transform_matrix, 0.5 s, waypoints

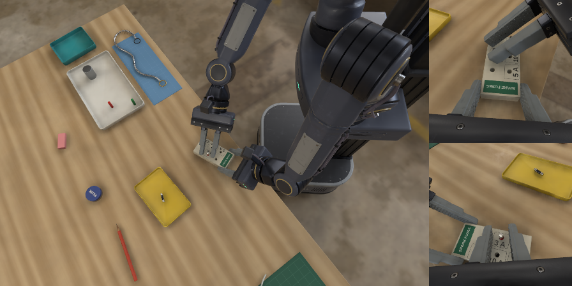R 460 328 40, 15 75 -64, 98 -19 0, 22. L 401 347 18, 68 -36 -64, -47 -88 0, 54. Camera 390 607 792, 6 -38 -92, -100 -6 -4
right matrix: 0.127 0.981 0.147 0.460 0.629 -0.194 0.753 0.328 0.767 -0.003 -0.642 0.040; gripper: 0.022
left matrix: 0.567 -0.467 0.679 0.401 -0.300 -0.884 -0.357 0.347 0.767 -0.002 -0.642 0.018; gripper: 0.054

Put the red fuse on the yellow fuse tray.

right matrix: 0.128 0.981 0.147 0.460 0.629 -0.194 0.753 0.328 0.767 -0.004 -0.642 0.040; gripper: 0.000
left matrix: 0.567 -0.467 0.679 0.401 -0.301 -0.884 -0.357 0.347 0.767 -0.002 -0.642 0.019; gripper: 0.040
